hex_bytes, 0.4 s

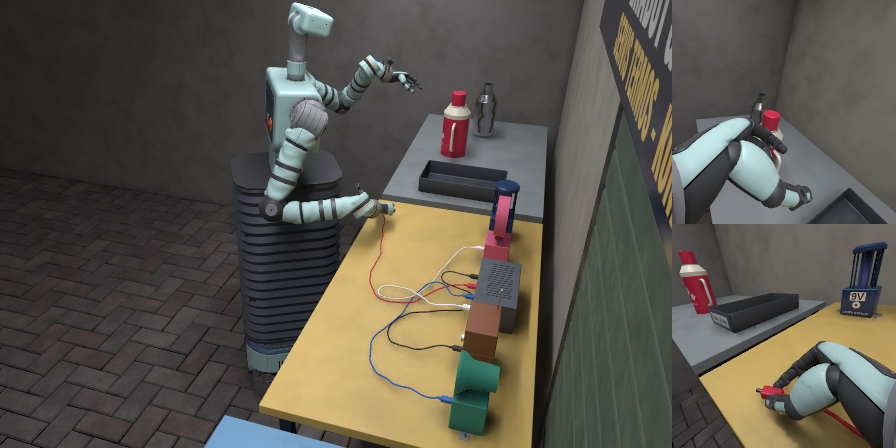R 175 1004 1878, -5 64 77, 100 1 6, 2, tips 13 27 105, 13 47 105, 5 37 57. L 319 683 2302, 71 53 -46, -54 0 -84, 32, tips 13 -9 104, 12 -70 105, 5 -37 62. Base. Camera 1033, 0 49 87, 100 -1 0

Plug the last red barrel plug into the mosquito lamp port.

8C3A7265644A807B0EFFF8008008008008008007FF8027EE7FD7FD8028008008009B4800800800800800800800800800800800800
